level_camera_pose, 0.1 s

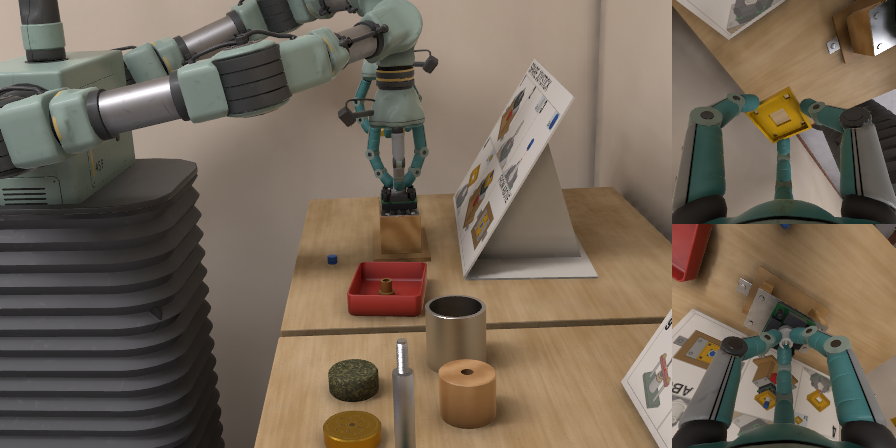R 82 355 1336, 0 100 0, 4 0 100, 12, tips 0 -11 147, 14 8 146, -12 7 147. L 78 310 1545, 0 100 0, -4 0 -100, 57, tips 0 29 146, 34 -20 147, -34 -21 147. Base. Camera 471, -2 30 95, 100 5 0
R520589584500600500504500600012t500500500i500500500m500500500 L520578636500600500496500400057t500500500i500500500m500500500 B500500500

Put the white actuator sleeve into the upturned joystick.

R520589584500600500503500600016t500497499i503501499m498501499 L520578636500600500496500400042t500495499i484505496m516504496
